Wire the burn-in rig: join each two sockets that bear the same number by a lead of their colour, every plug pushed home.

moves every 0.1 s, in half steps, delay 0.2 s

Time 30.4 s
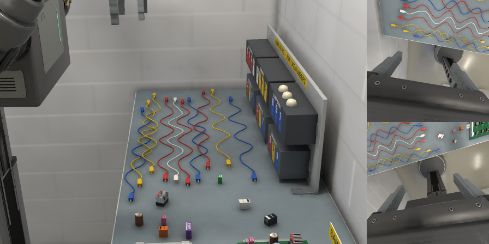C524 R455575595500600500498500400110e451500530 L462599715500600500498500400110e404516734

hold
R500494500 L500494500
R500480500e498482499 L500480500e500480500
R498462499e500464500 L500462500e500464500
R498452499e500452500 L498450499e500452500
R498454499e500454500 L498452499e500454500
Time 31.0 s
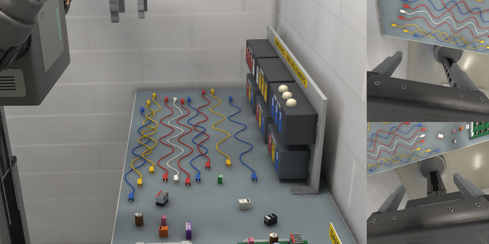C524 R455571595500600500497500400110e451496530 L462595715500600500498500400110e404512734

R500462500e504460500 L498462499e502458501
R500480500e504476500 L500480500e504476502
hold
hold
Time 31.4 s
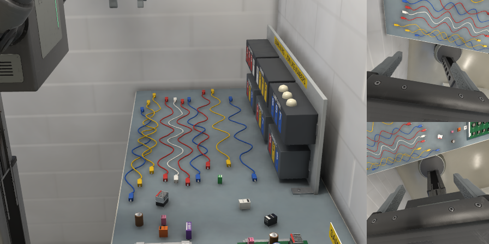C524 R454563595500600500497500400110e451488530 L462587715500600500498500400110e404504734

hold
hold
hold
hold
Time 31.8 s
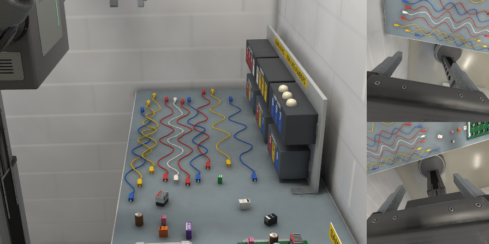C524 R455563595500600500498500400110e451488530 L462588715500600500498500400110e404504734

R500502500 L501500498
R501506503502500501500
R501512507502502501500
R501516512504502502500
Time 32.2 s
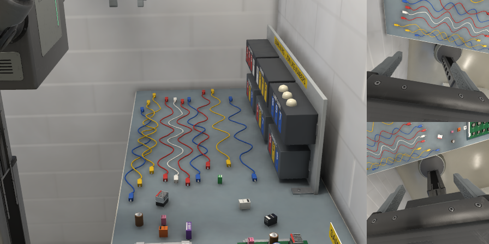C524 R454564595500600500497500400110e452489530 L462588715500600500498500400110e404504734

R498520517505502503500e527524508
R496526520506504506500e535532510
R495532522506504506500e537536511
R493536526508506507500e539542512 L500500500
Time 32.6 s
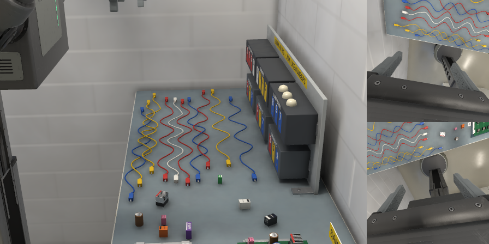C524 R454568598498600503495503400110e457493532 L462588715500600500498500400110e404504734

R490538531511506506500e543548512
R486540538511508508500e547556514
R482542542515510510500e548564517
R478544545516510513500e550572516
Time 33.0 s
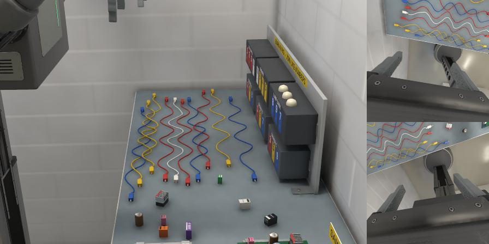C524 R452575604493599510491509401110e465502535 L462588715500600500498500400110e404504734

R473544547517512514500e550578518
R468540551520514518500e549588519
R461538556521516520500e546596520
R457532559522518523500e541602525
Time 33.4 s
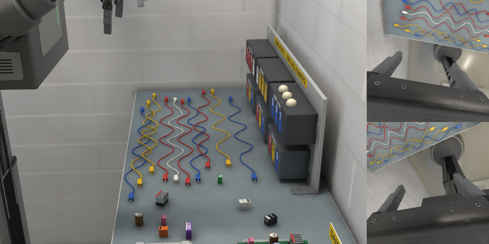C524 R447584614485596523481519404110e475518538 L462588715500600500498500400110e404504734

R452526560524522527500e538612523
R452520560522530535500e532618522
R455520549508544548500e524618520
R466522529486558563500e513612518
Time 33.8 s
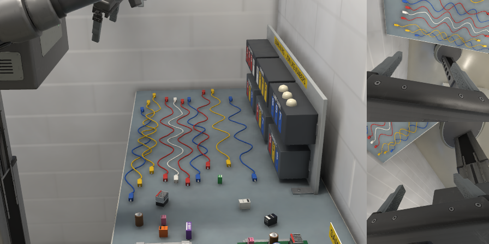C524 R438590626472587540461528412110e483540543 L462588715500600500498500400110e404504734

R478524511463564573500e509596514
R487524495446564578500e504584509
R487522486437562579500
R484518482429560580500
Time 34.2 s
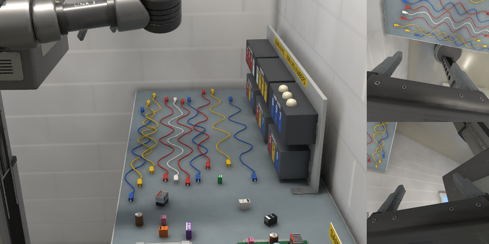C524 R433594630450577540424484437110e485560546 L462587715500600500498500400110e404504734

R484510482423558579500
R485504485420552577500
R488500489420548577500
R491498495423546574500
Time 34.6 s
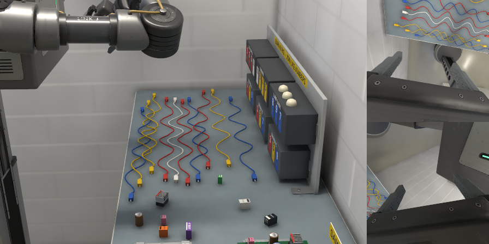C524 R430597627425559529437423493110e484574547 L462588715500600500498500400110e404504734

R498498508433548569500
R510498528451554557500
R527496547472566544500e461618467
R551496553486578534500e448626461
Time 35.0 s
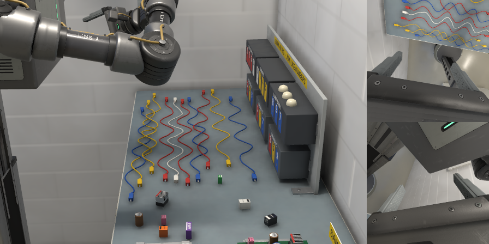C524 R429597629413533536486413547110e480593545 L462588715500600500498500400110e404504734

R575502547488586535500e437628457
R596516534483590543500e427618458
R609534518477590551500e419612461
R617554498473590558500e411604463
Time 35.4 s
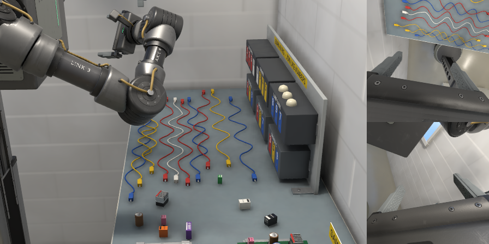C524 R443597638438519576537422550110e468617537 L462588715500600500498500400110e404504734

R617570477475588564500e407596466
R612582456475586566500e402586467
R607592437477586567500e399576468
R596600420480584566500e398564470
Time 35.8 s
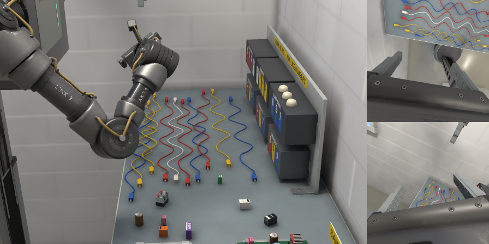C524 R466611634485519597588457522110e450637530 L462588715500600500498500400110e404504734

R583606406484582564500e400558471
R565608397486578560500e403548473
R549608388486574556500e406540476
R533604384486572551500e409530478
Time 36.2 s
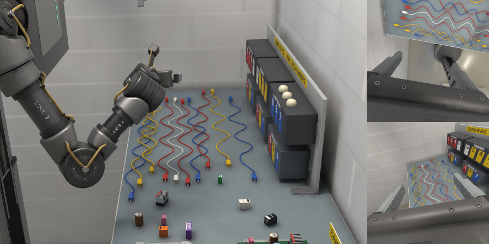C524 R483631616528533590595501470110e430649524 L462588715500600500498500400110e404504734

R519600381488568548500e414524478
R507590381489564542500e420520480
R497582387490558535500e428514482
R490572397490554531500e435510485
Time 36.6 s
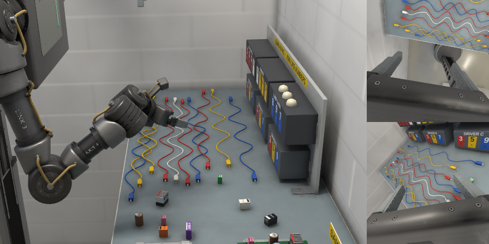C524 R488652593551554568566526430110e412654519 L462588715500600500498500400110e404504734

R485560406490548527500e443506487
R482550415492542523500e451504489
R480540428492534519500e461504492
R482532440494528515500e467502494
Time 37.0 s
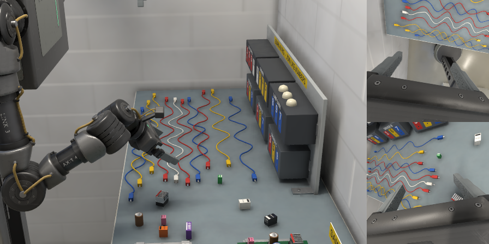C524 R485665573558568545532532411110e400655516 L462587715500600500498500400110e404504734

R485524456494522511500e474500493
R489516469496514507500e482500495
R493508483498508504500e492502498
Re497502501
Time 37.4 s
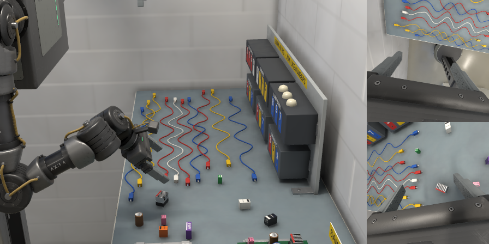C524 R481670563558574533515531406110e394655515 L462588715500600500498500400110e404504734

R500502500
hold
hold
hold
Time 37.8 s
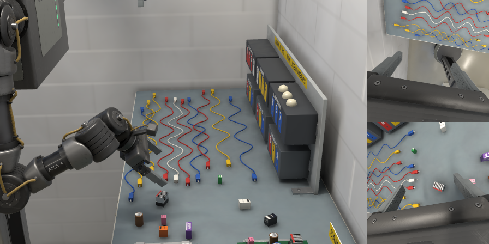C524 R481671563558574532513531406110e394655515 L462588715500600500498500400110e404504734

L500502500
L504508500499502497500
L512518499494506494500
L519532499491510491500
L525544495489514487500
L531556494486516483500e501572544
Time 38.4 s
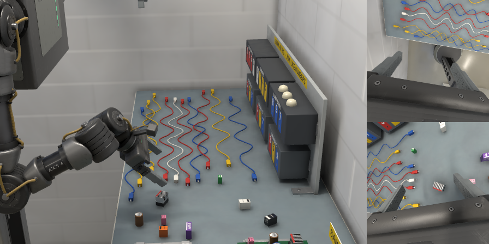C524 R481671562558574532513531406110e394655515 L464590714503600498495498400110e404508737

L539564487484518480500e500590550
L542570482483518477500e500604550
L546576475483518473500e500616546
L550578466482516470500e500626541
